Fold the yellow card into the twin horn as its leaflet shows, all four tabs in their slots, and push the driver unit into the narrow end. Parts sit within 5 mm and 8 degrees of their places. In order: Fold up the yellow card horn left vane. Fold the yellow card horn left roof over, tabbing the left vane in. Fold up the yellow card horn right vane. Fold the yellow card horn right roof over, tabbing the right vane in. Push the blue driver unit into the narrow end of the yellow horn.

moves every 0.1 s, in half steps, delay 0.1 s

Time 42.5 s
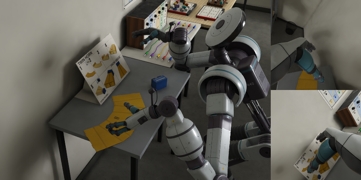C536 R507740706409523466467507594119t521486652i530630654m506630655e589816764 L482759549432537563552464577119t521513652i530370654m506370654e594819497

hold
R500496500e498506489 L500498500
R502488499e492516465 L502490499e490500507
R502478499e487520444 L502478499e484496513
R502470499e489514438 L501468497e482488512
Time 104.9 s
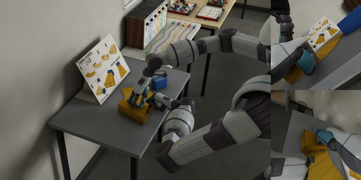C536 R514805634511599509421514440000t583618599i533601630m506605637e633723673 L525820642439577520564562455000t530446600i525438654m508446593e541781508

R500504504
R503506508
R504508509
R503508508
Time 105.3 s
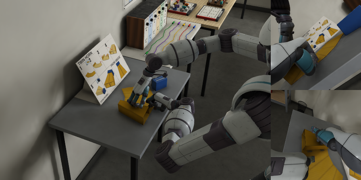C536 R514806635511599509421514440000t583618599i533601630m507605638e634723673 L525820642439577520564562455000t530446600i525438654m508446593e541781508

R502506506
R500506504
hold
Rm499500500
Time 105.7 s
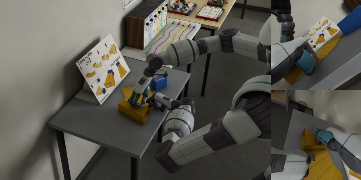C536 R515806635511599509421514440000t583618599i533601630m507605638e634723673 L525820642439577520564562455000t530446600i525437654m508446593e541781508

hold
hold
R500506507m500501500
R501506509
R501508509
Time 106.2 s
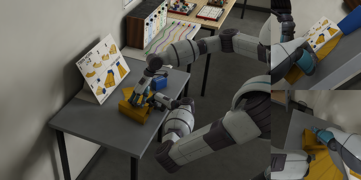C536 R515807636511599509421514440000t583618599i533601630m507605637e635723673 L525820642439577520564562455000t530446600i525437654m508446593e541781508

Li498497500
R499508503
R498508501
hold
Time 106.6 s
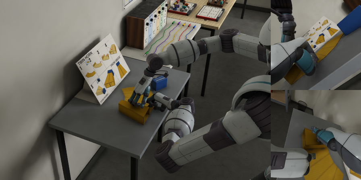C536 R516807637511599509421514440000t583618599i533601630m507606637e635724673 L525820642439577520564562455000t530446600i525438654m508446593e541781508

hold
Rm500500501
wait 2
R499492503m500500501e498486504
R499472503499504498500 L492512498i499497500
R493438504499528498500 L492498498
R485418507500552496500 L493480500
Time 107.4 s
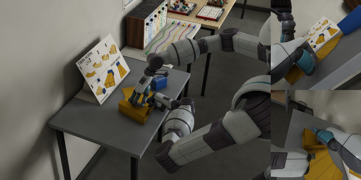C536 R516806637511599508421514440000t583618599i533601630m507605638e635722674 L525820642439577520564562455000t530446600i525438654m508446593e541781508

R472422523500566496500 L497466509503496498500e494490509
R462446544498568497500 L501462521509494496500i499498500e500492522
R463476564498570497500e486476500 L505472533511492495500i500501500
R472496578498570497500e489484498 L506482542511492495500
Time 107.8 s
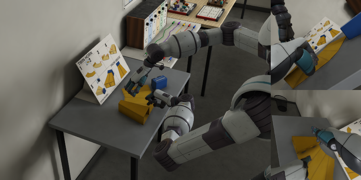C536 R511790641516599502404516477000t583618599i533601630m507605638e635713676 L525814644440577521566563458000t530446600i525438654m508446593e540780510

R484508582498570497500e494492499 L507486548511492495500i500501500
R495514584500570496500 L508490549511494495500
R504524580500568496500 L510496548511494495500
R508524583501568497500 L507496548511492495500
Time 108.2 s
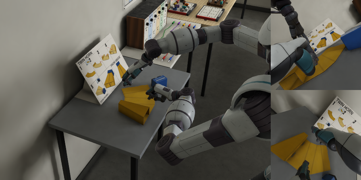C536 R507789655517598493404518519000t583618599i533601630m507605638e634711676 L526811652441578523570563466000t530445600i526439654m508446593e544780519

R511526583501568497500e499506498 L507498548511492495500
R514532584500570496500e492506495 L507504548511492495500
R512536585500570496500e485510491 L508508545512494497500
R509544584501568494500e477518486 L505514537512494497500
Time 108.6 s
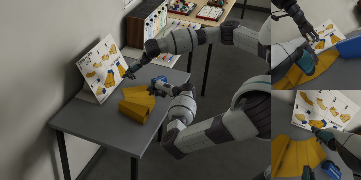C536 R509794671514598484424521562000t583618599i533601630m507605638e634713676 L528810662443578526574562474000t530446600i526440654m508446593e551780529

R506554579501566494500e468526480 L504520524511494495500
R505562573501562494500e463530476 L502520511511492495500
R506566553501542497500e471532478 L499512503
R508564538e485530484
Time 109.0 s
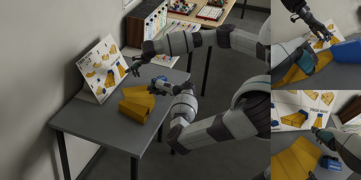C536 R511804689507597477467525591000t583618599i533601630m507605638e628717672 L529813669444577530577562484000t530446600i526440654m508446593e556781534

R508554519502504499500e493524490
R505542508
R503526501
hold
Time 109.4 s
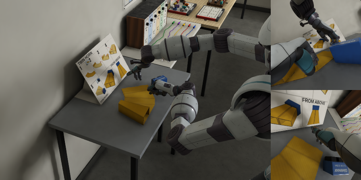C536 R512814694506597476475525594000t583618599i533601630m507605638e626722670 L529814669444577530577562485000t530446600i526440654m508446593e557781535

hold
hold
hold
hold
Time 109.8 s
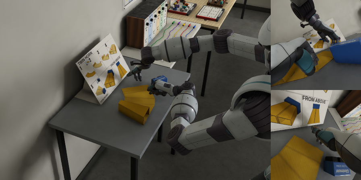C536 R512816694506597477475524594000t583618599i533601630m507605638e626723670 L529814669444577530577562485000t530446600i526440654m508446593e557781535

hold
R502498499
hold
hold
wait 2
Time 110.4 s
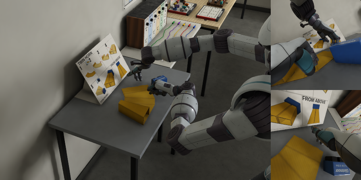C536 R512815694506597477475524594000t583618599i533601630m507605638e626722670 L529814669444577530577562485000t530446600i526440654m508446593e557781535

R498512497 L500514500
R497522492 L500528500
R498528489 L499536498
R496524491 L497532499e503502501
R497518495 L497526499e501498502
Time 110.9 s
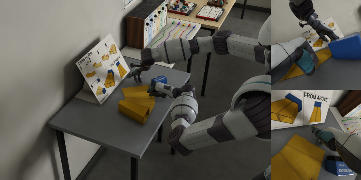C536 R512819693506597476475525594000t583618599i533601630m507605638e625724669 L529818669444577530577562485000t530446600i526440654m508446593e558782535

R498516497 L499520498
R500510500 L499520498
Li500502499
R498504501 L494518499i501504499
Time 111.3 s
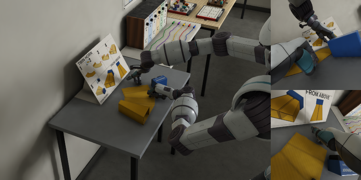C536 R511821692506597477475524594000t583618599i533601630m507605638e624726668 L529820669444577531577562486000t530446600i525438654m508446593e558782535

hold
Rm500500499
R497504502 Li501505498
R497506502 Li500506498
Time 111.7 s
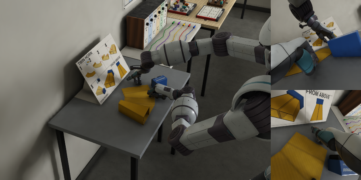C536 R512822692506597477475524594000t583618599i533601630m507605637e624726668 L529820669444577531577562486000t530445600i526438655m508446593e558782535

R497506502
Rm500501501
Li501507498
hold
Li501508497
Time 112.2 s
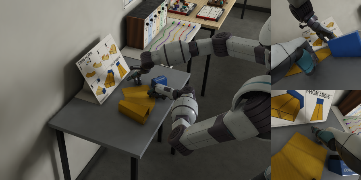C536 R511822692506597477475524594000t583618599i533601630m507604636e624726668 L529820669444577531577562486000t530445600i525438654m508446593e558782535

Rm501501502
R500504500m501502502 L493516500i501509497
R501504497 L492514503
R502504492
R502504489m500501501 L494514502i501509497
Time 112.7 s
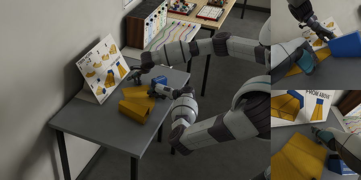C536 R512822691506597477475523594000t583618599i533601630m507605637e625726668 L529820669444577531577562486000t530445600i526439654m508446593e558782535

R503506486 L496514500
R503506486
Li501508497
Rm499497500
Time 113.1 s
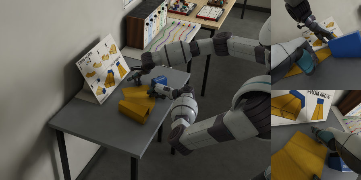C536 R512822689506597478475523594000t583618599i533601630m507609638e626726668 L528820669444577531577562486000t530445600i526440654m508446593e558781535

Rm499495500
Rm499494500
Rm499493500
R502504496m500492500
R501500494
R501496494m500491499
R501490494m499490498
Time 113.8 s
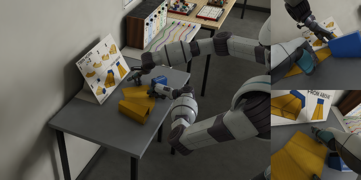C536 R512821689506597478474523594000t583618599i533601630m507610639e626726669 L528820669444577530577562486000t530446600i526440654m508446593e558782535

R502482492m499489498
R502478489m499488498e504482507
R502476484m500487497
R503472479m500486497
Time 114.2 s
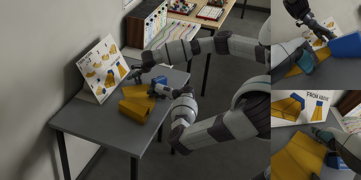C536 R513818688506597477474523594000t583618599i533601630m507610639e627724670 L528820669444577530577562486000t530446600i526441653m508446593e558781535

R506474472499500498500 Li501506498
R508476468m500486497
R509484463
R510490460
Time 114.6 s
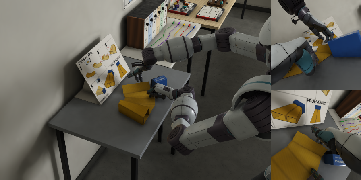C536 R513811685506597478474522594000t583618599i533601630m507603636e629721672 L528820669444577530577562486000t530446600i526441653m508446593e558781535

R510498460m500496501
R509506463m500500503 Li501506498
R500516460503500501500m500503504e496502498
R485526455514500503500m500506504e479508490
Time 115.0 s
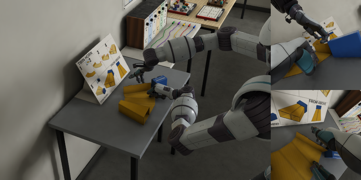C536 R515808677506597478474523594000t583618599i533601630m507595634e631720673 L528820669444577530577562486000t530446600i526441653m508446593e558781535

R472532449515500505500m500509505e466514481
R473534451508500502500m500508503 Li501506498
R477524458m500505501
R485528462500500500500 Li501505498
